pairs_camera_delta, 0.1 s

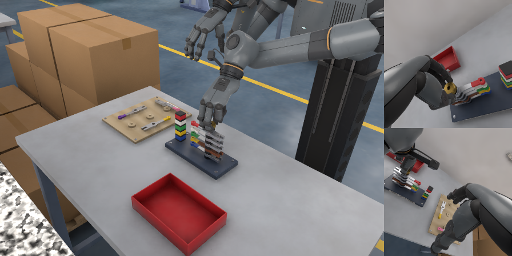R 54 -245 1048, -2 84 55, -79 32 -52, 96, tips 17 -13 122, 29 106 123, 6 107 125, -18 107 121. L 55 -14 910, -3 84 55, 55 -44 70, 21, tips 15 -28 123, 25 -67 124, 6 -64 125, -14 -42 56. Base. Camera 619, 2 -84 -55

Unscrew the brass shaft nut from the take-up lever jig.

R: position x=-1 y=+1 z=+0 rotation rx=+0.0 ry=+0.0 rz=-0.1 thumb thumb_x=+0 thumb_y=+0 thumb_z=+0 | L: position x=-2 y=+0 z=-1 rotation rx=+0.0 ry=-23.5 rz=-15.2 grip=-15 thumb thumb_x=+3 thumb_y=-17 thumb_z=-5 index index_x=-1 index_y=+6 index_z=-1 middle middle_x=+0 middle_y=+8 middle_z=-3 ring ring_x=+0 ring_y=+0 ring_z=+0 | base forward=+0 left=+0 turn_left=+0.0
